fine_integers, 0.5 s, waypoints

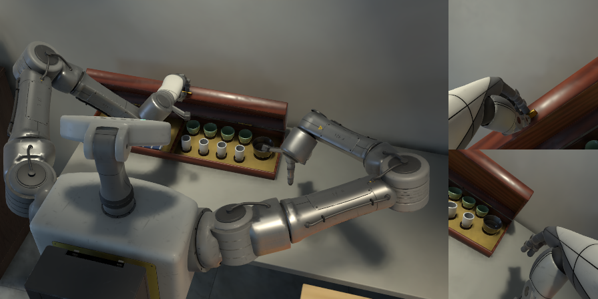R 576 -313 162, 0 0 -100, 100 -8 0, 90, tips 10 -2 134, 26 104 136, 7 104 135, -11 43 71. L 739 84 231, 56 1 -83, -83 0 -56, 2, tips 19 -54 132, 25 -72 135, 6 -73 134, -12 -72 131. Base. Camera -555 -356 1382, 68 16 -72, 24 -97 2
57601,-31299,16203,-23094,-21278,-81,8980,1001,-182,13392,2594,10417,13562,712,10419,13535,-1081,4331,7123,73869,8428,23130,-18880,18781,-5689,181,1935,-5443,13204,2492,-7199,13512,641,-7288,13435,-1168,-7210,13099,0,0,0

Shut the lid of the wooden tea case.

57624,-31309,16213,-23093,-21277,-76,9009,951,-267,13388,2591,10434,13559,708,10436,13535,-1082,4363,7055,70724,8393,20416,-18065,17957,-6767,0,1836,-6145,12903,2385,-6664,13347,633,-7114,13420,-1163,-7027,13101,-2,-10,-3
